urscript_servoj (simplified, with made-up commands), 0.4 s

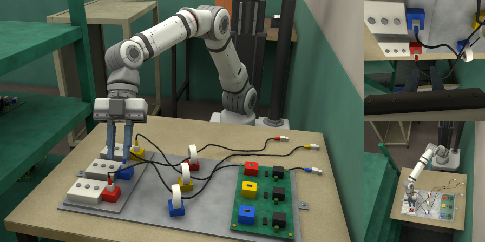R joints 23 30 69 26 51 -43, 750 -212 116, 61 11 -79, -16 99 2, 23. Torso joints 194. Base. Camera 1337 72 519, -87 -21 -45, -23 97 0
servoj([0.4038, 0.5217, 1.2047, 0.4560, 0.8921, -0.7468])
rq_move(202)
set_torso([0.194])
set_base([0.000, 0.000, 0.0000])

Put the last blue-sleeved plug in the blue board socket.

servoj([0.3731, 0.3765, 1.2953, 0.5795, 1.0363, -0.9625])
set_base([0.000, 0.000, 0.0003])
